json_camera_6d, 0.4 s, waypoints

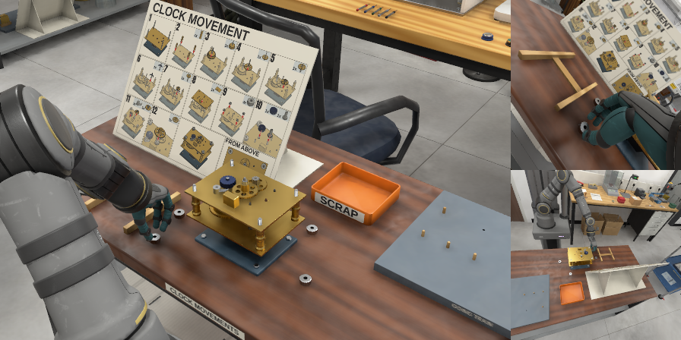R -170 99 1037, 1 82 57, 49 -50 71, 17, tips 12 24 105, 20 54 106, 5 53 105. Base. Camera 702, -1 -82 -57
{"arm": {"position": [-0.170, 0.099, 1.037], "rotation": [-0.873, -0.267, 0.407, 0.487, -0.503, 0.714], "gripper": 0.017, "thumb": [0.012, 0.024, 0.105], "index": [0.020, 0.054, 0.106], "middle": [0.005, 0.053, 0.105]}, "base": [0.000, 0.000, 0.000]}

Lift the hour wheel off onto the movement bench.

{"arm": {"position": [-0.157, -0.021, 0.953], "rotation": [-0.833, -0.303, 0.463, 0.553, -0.502, 0.665], "gripper": 0.022, "thumb": [0.013, 0.024, 0.104], "index": [0.020, 0.056, 0.105], "middle": [0.005, 0.056, 0.105]}, "base": [0.000, 0.000, 0.000]}
